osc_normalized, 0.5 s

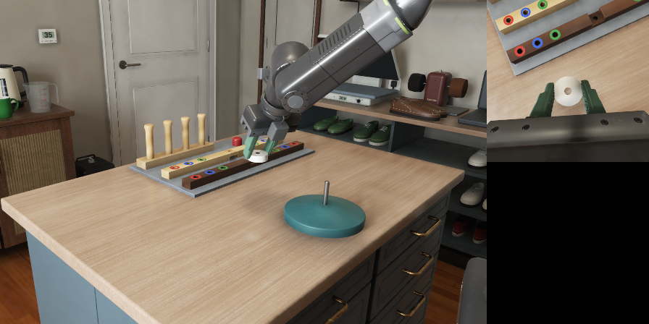R 604 -79 109, 42 -28 -86, -56 -83 0, 40. Base. Camera 205 718 397, 45 -83 -33, -87 -49 3

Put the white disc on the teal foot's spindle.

[-0.699, 0.070, 0.013, 0.003, -0.004, -0.187, 0.46, 0.000, 0.000, 0.000]
